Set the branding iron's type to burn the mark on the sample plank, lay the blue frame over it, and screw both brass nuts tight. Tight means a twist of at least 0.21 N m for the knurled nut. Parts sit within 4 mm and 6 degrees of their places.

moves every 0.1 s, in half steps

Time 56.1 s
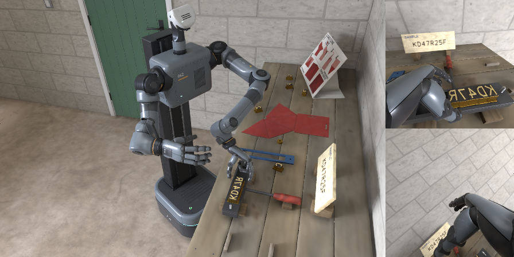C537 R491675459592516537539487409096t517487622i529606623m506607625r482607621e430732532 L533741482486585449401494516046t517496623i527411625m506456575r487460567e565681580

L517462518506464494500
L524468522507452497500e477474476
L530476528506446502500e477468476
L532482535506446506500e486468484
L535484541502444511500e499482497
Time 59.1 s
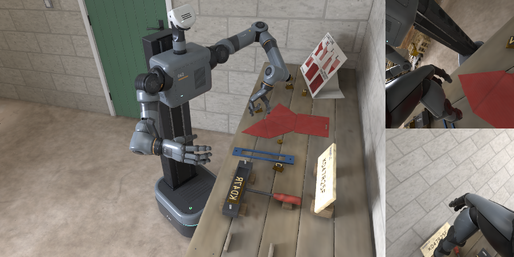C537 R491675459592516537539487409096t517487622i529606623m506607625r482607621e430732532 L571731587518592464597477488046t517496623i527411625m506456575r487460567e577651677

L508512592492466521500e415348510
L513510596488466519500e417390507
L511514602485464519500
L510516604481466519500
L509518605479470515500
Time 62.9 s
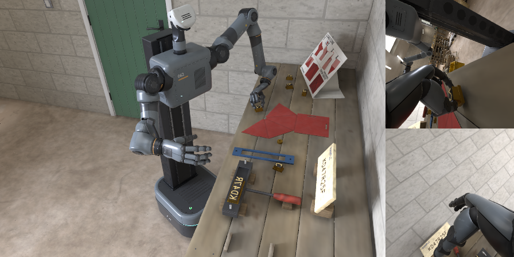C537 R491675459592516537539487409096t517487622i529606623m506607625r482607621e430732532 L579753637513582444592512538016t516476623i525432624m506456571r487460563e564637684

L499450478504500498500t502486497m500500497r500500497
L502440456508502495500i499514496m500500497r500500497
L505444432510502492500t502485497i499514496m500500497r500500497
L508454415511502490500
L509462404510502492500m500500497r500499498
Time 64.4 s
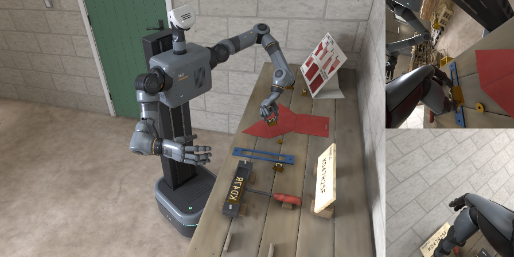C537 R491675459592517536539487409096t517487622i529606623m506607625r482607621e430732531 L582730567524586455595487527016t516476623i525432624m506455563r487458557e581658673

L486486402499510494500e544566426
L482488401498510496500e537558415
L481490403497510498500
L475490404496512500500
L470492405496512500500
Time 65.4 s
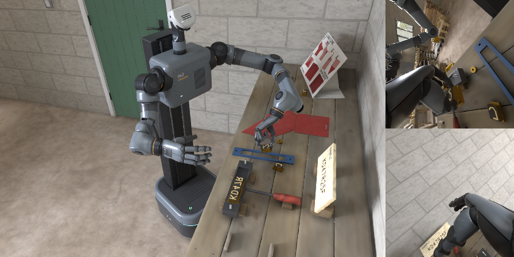C537 R491675459592516536539487409096t517487622i529606623m506607625r482607621e430732532 L564728512507584446600492502016t516476623i525432624m506455563r487458557e589682623

L430504432498520515500
L425510439497518517500
L421514445499518516500t504486497r500499499
L422522451500516514500
L427526454500514514500
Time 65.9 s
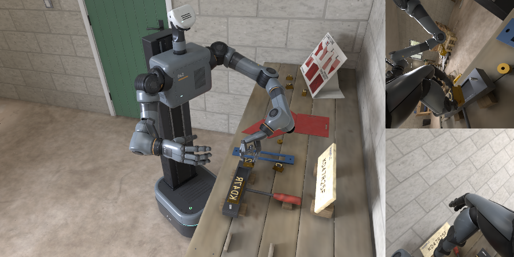C537 R491675459592516536539487409096t517487622i529606623m506607625r482607621e430732532 L544732497487583446599506486016t517476623i525432624m506455563r486457556e579690601

L449524465501510510500
L473520476
L488512485499500502500
L494506491
hold
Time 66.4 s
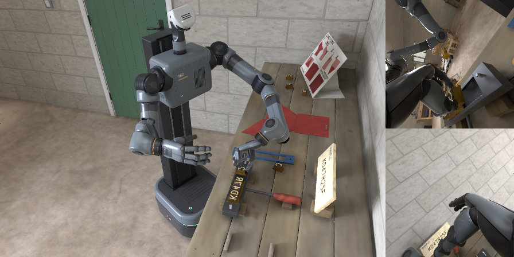C537 R491675459592516536539487409096t517487622i529606623m506607625r482607621e430732532 L536737490480583447598511481016t517476623i525432624m506455563r486457556e572693593

L498500499
hold
hold
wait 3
L500498500
L499496494498500499500t501485497
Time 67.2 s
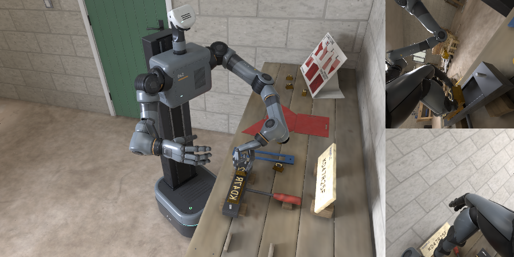C537 R491675459592516537539487409096t517487622i529606623m506607625r482607621e430732532 L536737490480582447598511481016t517476623i525432624m506455563r486457556e572693592

L496496491497500501500
L497500493
L499506497
L501508498
L500510500
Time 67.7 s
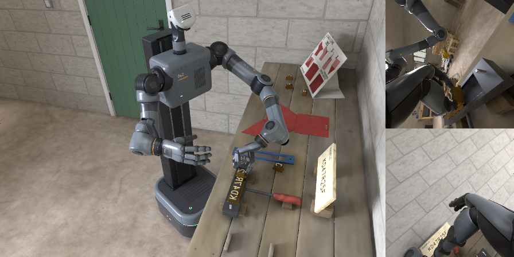C537 R491675459592516536539487409096t517487622i529606623m506607625r482607621e430732532 L535739488480582446598511481016t516476623i525432624m506455563r486457556e570693591

L500510500
L500510500
L497508501
L496508500
L494506498
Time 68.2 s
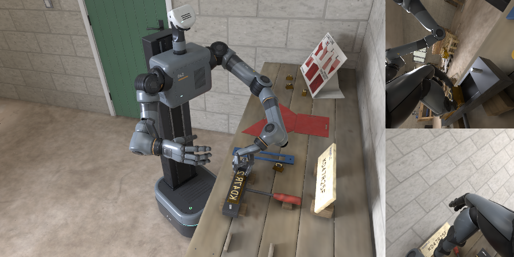C537 R491675459592516536539487409096t517487622i529606623m506607625r482607621e430732532 L535741488480582446598511481016t516476623i525432624m506455563r486457556e569695591

L497506498
L500508500
L502508501
L503506499
L500504500
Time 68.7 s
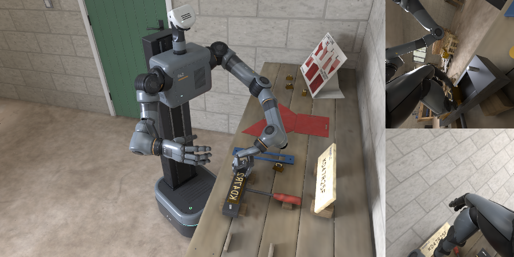C537 R491675459592516537539487409096t517487622i529606623m506607625r482607621e430732532 L535744487480582446598511481016t516476623i525432624m506455563r486457556e568696590

L500502500
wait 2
L500502500t503489498i499510498
Lt501496499i500504499
Lt500501500i500499500
Lt500501500i500499500
Lt500502500i500498500
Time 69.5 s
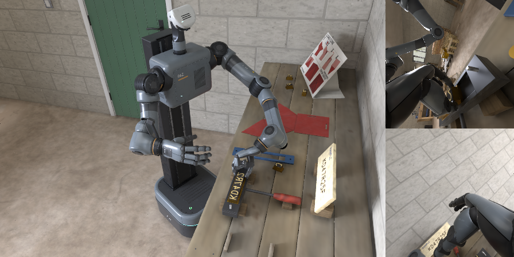C537 R491675459592516536539487409096t517487622i529606623m506607625r482607621e430732532 L535744487480582446598511481019t515478623i526431625m506455563r486457556e568696590

Lt500502500i500498500
Lt500506500i500494500m500501502r500501502
Lt501510500i501489500m500501505r500501505
Lt501514500i501485500m500500506r500501505
Lt501513500i501487500m500500506r500501505
Lm500500506r500501505
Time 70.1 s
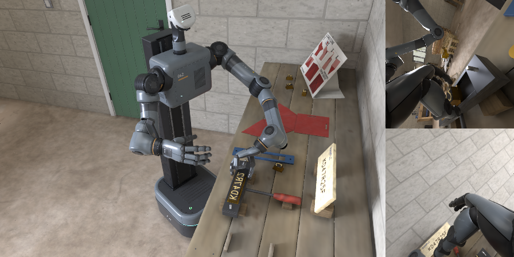C537 R491675459592516536539487409096t517487622i529606623m506607625r482607621e430732532 L535744487480582446598511481038t516491624i527416625m506455569r487458561e568696590

Lm500501505r500501505
hold
hold
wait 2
L500498500
L500486500
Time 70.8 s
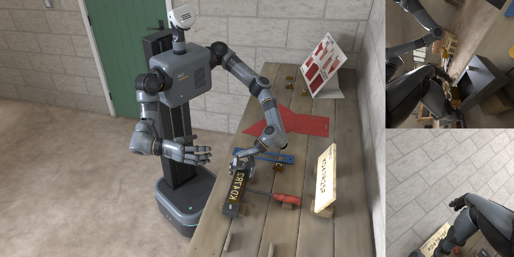C537 R491675459592516537539487409096t517487622i529606623m506607625r482607621e430732532 L535744487480582446598511481047t517497623i527411625m506457575r487459566e568696590

L499468502
L501448503
L499434502
L500420500
L500410500
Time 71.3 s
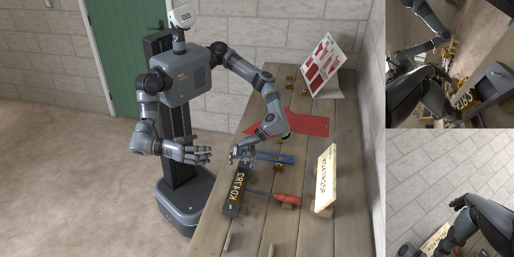C537 R491675459592516537539487409096t517487622i529606623m506607625r482607621e430732532 L535726487480582446598511481047t517497623i527411625m506457575r487459566e572689591

L500410500
L499420502
L501438503
L500460500
L501480498
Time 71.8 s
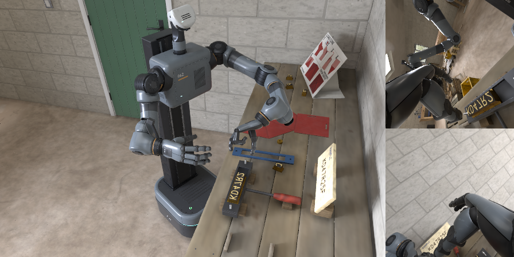C537 R491675459592516537539487409096t517487622i529606623m506607625r482607621e430732532 L534709487480582446598511481047t517497623i527411625m506457575r487459566e575680590

hold
hold
B500500503
B500500513
B500500528
R503500502 L503500502 B500500544
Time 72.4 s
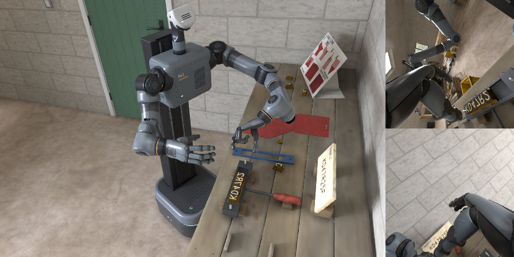C537 R496675460590516540542487410096t517487622i529606623m506607625r482607621e433732530 L539709490482582445598511485047t517497623i527411625m506457575r487459566e576680594

R507498504 B500500555
L504500505 B500500563
R503498502 B500500568
R500500500 B500500572
L500498500 B500500571
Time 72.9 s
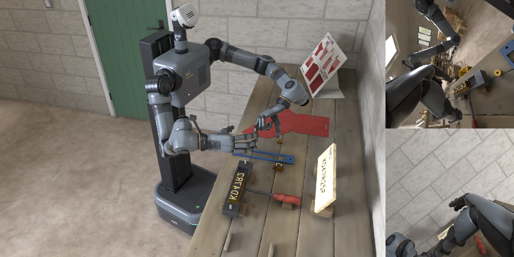C537 R534675473578516560562487423096t517487622i529606623m506607625r482607621e455732526 L568709512496582443599511509047t517497623i527411625m506457575r487459566e578680622

B500500569
B500500562
L497500501501500498500 B500500553
B500500541
R497500498 B500500528
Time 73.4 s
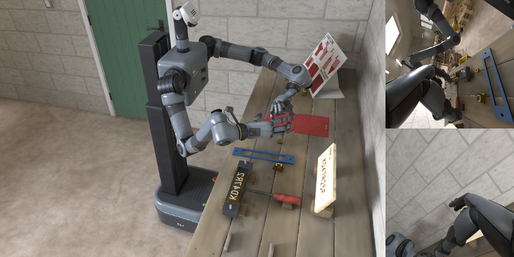C537 R564675493563517576578487439096t517487622i529606623m506607625r482607621e476732526 L589709539509582443595511531047t517497623i527411625m506457575r487459566e574680648

L498500496 B500500514
R496500495 L499500494 B494500507
B481500512
L494496501 B467499523
R489492510 B459499531
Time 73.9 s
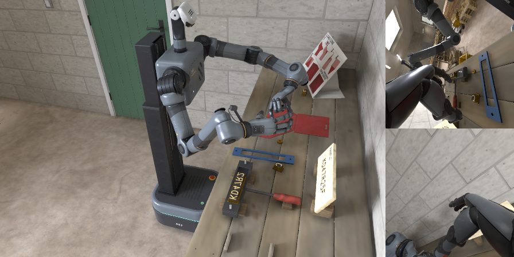C537 R566677498559516579581488443096t517487622i529606623m506607625r482607621e474732530 L588710545511582444593511535047t517497623i527411625m506457575r487459566e565680656

L491492511 B461499529
B471499521
B487500509
R512510489
L509506494
